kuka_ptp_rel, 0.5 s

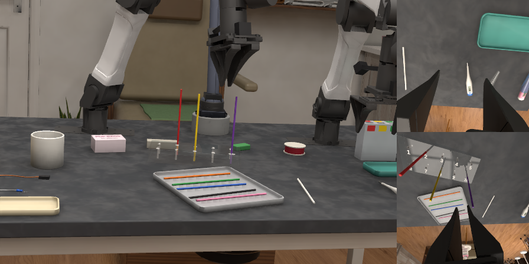R joints 49 23 62 83 97 29, 307 -17 184, 24 8 -97, -33 94 0, 16. L joints 1 24 76 80 90 1, 397 295 118, 0 0 -100, 0 100 0, 75. Camera 1699 -233 399, -97 12 -23, 10 99 7

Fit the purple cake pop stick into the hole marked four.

R: PTP_REL {A1 1.51, A2 6.69, A3 -8.58, A4 2.21, A5 2.10, A6 7.27}
